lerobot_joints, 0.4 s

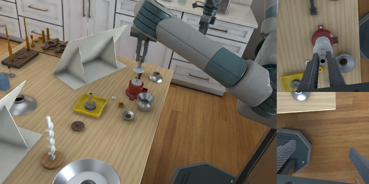R joints -19 126 19 131 115 -66 48, 419 -369 258, 0 0 -100, 0 -100 0, 128. L joints 110 10 -109 85 -69 77 -8, 622 -22 217, 0 0 -100, -98 -21 0, 18. Torso joints 652. Base. Camera 218 970 791, 29 -76 -59, -88 -45 14
{"right_j1.pos": -18.7, "right_j2.pos": 126.1, "right_j3.pos": 18.8, "right_j4.pos": 131.3, "right_j5.pos": 114.7, "right_j6.pos": -65.6, "right_j7.pos": 47.8, "right_grip.pos": 100, "left_j1.pos": 109.7, "left_j2.pos": 9.7, "left_j3.pos": -108.9, "left_j4.pos": 85.3, "left_j5.pos": -68.9, "left_j6.pos": 76.8, "left_j7.pos": -7.9, "left_grip.pos": 14, "t1.pos": 652.1, "forward.pos": 0.0, "left.pos": 0.0, "turn_left.pos": 0.0}

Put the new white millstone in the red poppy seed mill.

{"right_j1.pos": -18.5, "right_j2.pos": 126.1, "right_j3.pos": 18.8, "right_j4.pos": 131.3, "right_j5.pos": 114.8, "right_j6.pos": -65.7, "right_j7.pos": 47.8, "right_grip.pos": 100, "left_j1.pos": 105.4, "left_j2.pos": 9.1, "left_j3.pos": -112.0, "left_j4.pos": 86.4, "left_j5.pos": -72.8, "left_j6.pos": 71.9, "left_j7.pos": -6.2, "left_grip.pos": 0, "t1.pos": 651.5, "forward.pos": 0.1, "left.pos": 0.1, "turn_left.pos": 0.0}
